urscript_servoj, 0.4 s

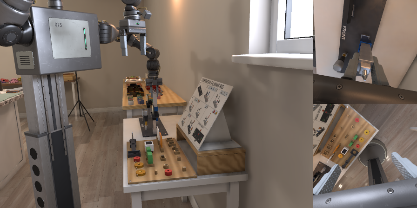R joints 143 -11 -131 99 -30 44 -155, 456 28 508, 0 0 -100, 0 -100 0, 110. L joints 82 116 -116 104 -57 -5 26, 115 677 208, 0 1 -100, 77 64 0, 26. Torso joints 901. Base. Camera 1091 -810 512, -53 82 -20, 84 54 -4
servoj([2.4918, -0.1860, -2.2862, 1.7308, -0.5220, 0.7640, -2.7123]) # right
rq_move(0) # right
servoj([1.4296, 2.0209, -2.0207, 1.8150, -0.9925, -0.0790, 0.4480]) # left
rq_move(196) # left
set_torso([0.901])
set_base([0.000, 0.000, 0.0000])

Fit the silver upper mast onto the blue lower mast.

servoj([2.4916, -0.1872, -2.2861, 1.7295, -0.5222, 0.7647, -2.7121]) # right
servoj([1.4352, 2.0103, -2.0511, 1.8020, -0.9670, -0.0809, 0.4443]) # left
rq_move(255) # left
set_base([0.000, 0.000, 0.0005])
